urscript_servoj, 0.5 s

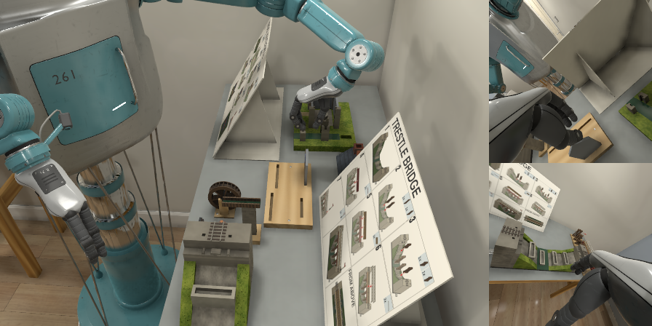R joints 34 39 -37 137 27 -104 53, 405 -188 238, 0 0 -100, 100 0 0, 96, tips 15 -12 123, 21 106 124, 4 106 125. L joints 77 55 -91 61 116 -100 -135, 401 415 158, -2 -2 -100, 76 65 -3, 17, tips 15 -31 124, 21 -63 125, 4 -62 125. Torso joints 411. Base. Camera 955 -299 768, -58 51 -63, 69 73 -4
servoj([0.5953, 0.6797, -0.6423, 2.3855, 0.4652, -1.8198, 0.9293]) # right
rq_move(0) # right
set_thumb([0.015, -0.012, 0.123]) # right
set_index([0.021, 0.106, 0.124]) # right
set_middle([0.004, 0.106, 0.125]) # right
servoj([1.3359, 0.9669, -1.5851, 1.0596, 2.0264, -1.7478, -2.3641]) # left
rq_move(211) # left
set_thumb([0.015, -0.031, 0.124]) # left
set_index([0.021, -0.063, 0.125]) # left
set_middle([0.004, -0.062, 0.125]) # left
set_torso([0.411])
set_base([0.000, 0.000, 0.0000])

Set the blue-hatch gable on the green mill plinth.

servoj([0.5939, 0.6810, -0.6405, 2.3849, 0.4669, -1.8172, 0.9288]) # right
servoj([1.2831, 0.7751, -1.5666, 0.8194, 2.0326, -1.7670, -2.4202]) # left
set_middle([0.004, -0.063, 0.125]) # left
